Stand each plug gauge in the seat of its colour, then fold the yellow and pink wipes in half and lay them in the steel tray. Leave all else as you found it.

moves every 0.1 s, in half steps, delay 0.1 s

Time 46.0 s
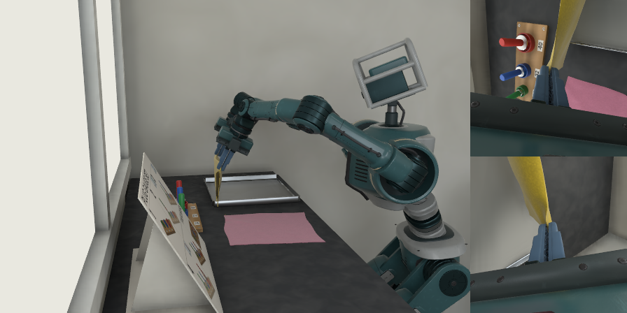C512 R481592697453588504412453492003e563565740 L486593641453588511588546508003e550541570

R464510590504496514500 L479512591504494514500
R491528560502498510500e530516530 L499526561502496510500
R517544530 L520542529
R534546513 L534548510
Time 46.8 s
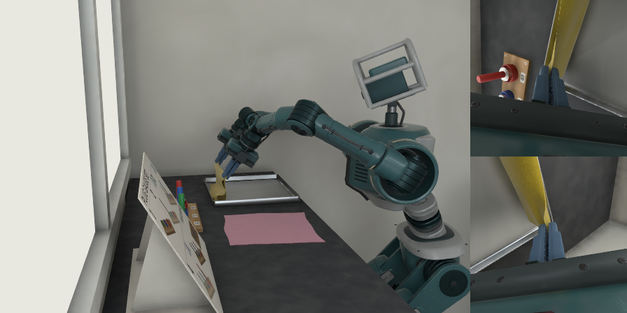C512 R483607718445583504417445488003e577574754 L492607663444582511583554512003e549545588

R546544507500500497500 L546546507500500497500
R543544507501500493500 L543542507501500493500
R542538506502500491500 L542538506502500491500
R539536506502500488500 L539536506502500488500
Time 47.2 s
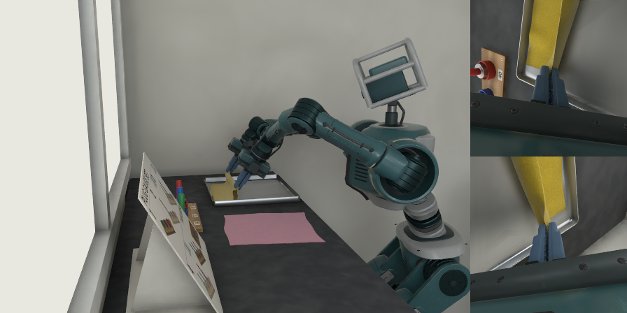C512 R493616720446584504416447487003e585577759 L502617664446584511584553513003e550544589

R536534507503500487500 L537534505502500486500
R532530506503500487500 L535530505502500488500
R529524503500500490500 L527524505500500490500
R517514501499500494500 L516514503501500493500
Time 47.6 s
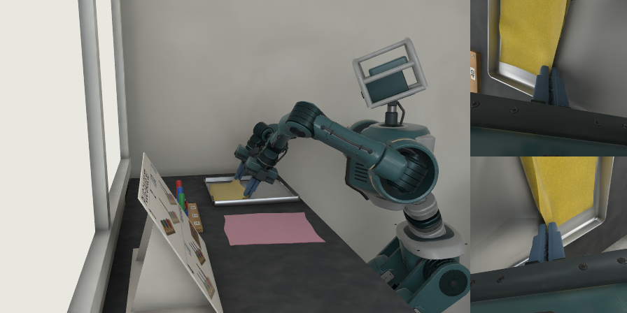C512 R501624721454589506412455486003e588579760 L510624665454588512588545513003e548547590

R506504502500500497500
hold
hold
hold
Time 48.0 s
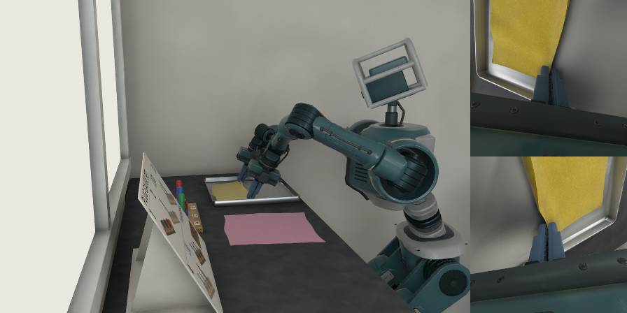C512 R503626721456590506411457486003e589579761 L512626666456589513590542514003e548548590

hold
R498500499
L498498499
hold
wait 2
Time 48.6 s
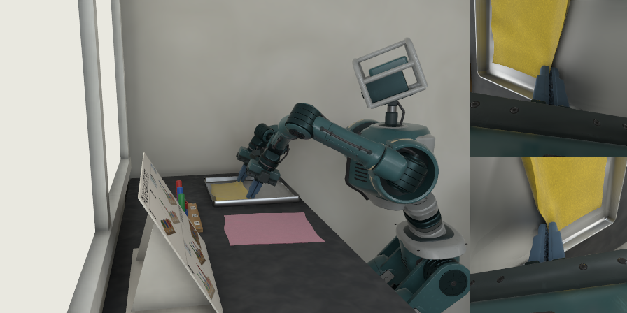C512 R503625721456590506411457486003e589579760 L512626665456589513590542514003e548548590

R500500500500500500519 L500500500500500500519
hold
hold
hold
hold
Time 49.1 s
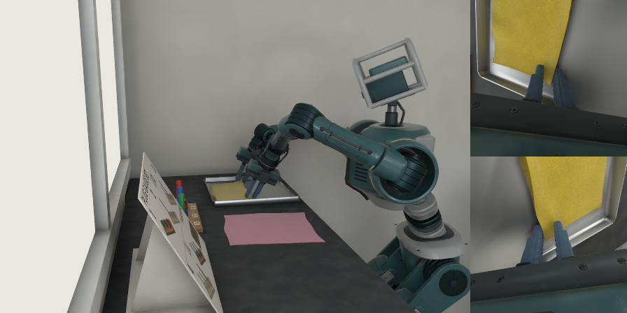C512 R503625721456590506411457486022e589579760 L511625665456589513590542514020e548548590

hold
R506488499 L508492499
R515466497 L518470497
R526448488501500498518 L526450485500500500518
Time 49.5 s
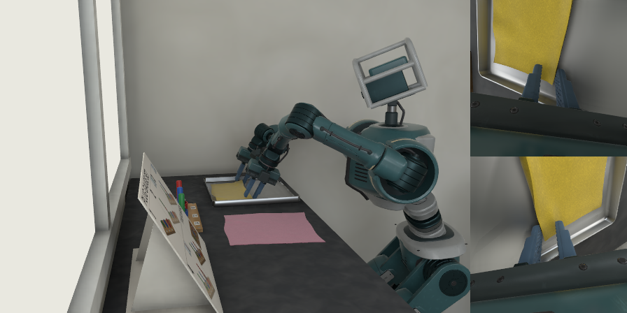C512 R503625721456590506411457486022e589579761 L512625665456589513590542513022e548547589

R531442472501500496500 L528442469500500497500
R529450443498500493500 L526452444499500492500
R520470413497500487500e449472473 L518468416497500487500e511474415
R516482393497500485500 L513480397496500486500
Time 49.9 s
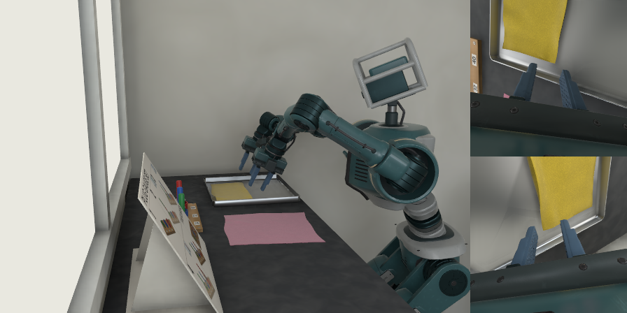C512 R509613714459591505409460487040e588576760 L518614658458590512591540513040e551540580

R515486388496500483500 L511486390497502485500
R517488389496500483500 L512488388496502483500
R515488388496500483500 L512488388496500483500
R515486388496500483500e430472431 L511488390496500483500e529508402
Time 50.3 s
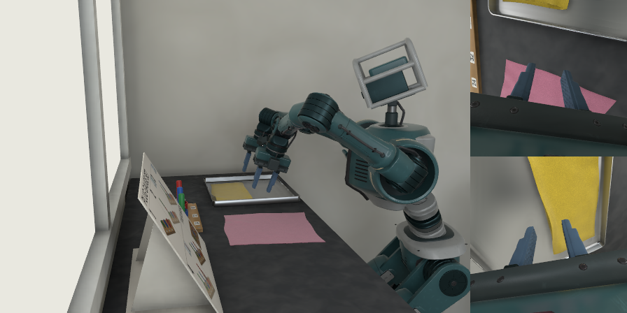C512 R513610691470595503405470488040e572570750 L521610635469594511595530512040e554539558

R517486389497502485500e436472426 L510488388496500483500e535512407
R517488389496500486500e440478422 L511488387496500483500e540518411
R514488389494500485500e445482416 L512488388496500483500
R514486389496500483500 L511486390494500485500
